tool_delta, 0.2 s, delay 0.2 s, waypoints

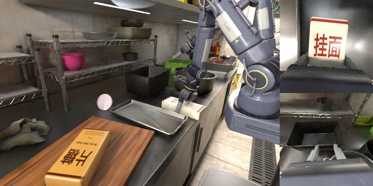R 257 146 1144, -62 64 45, 53 -9 85, 50. L 242 384 808, -19 97 16, 64 0 77, 100. Camera 406, 1 35 94, 100 -2 0

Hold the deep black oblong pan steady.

R500500500500499501500 L520487446499500500483
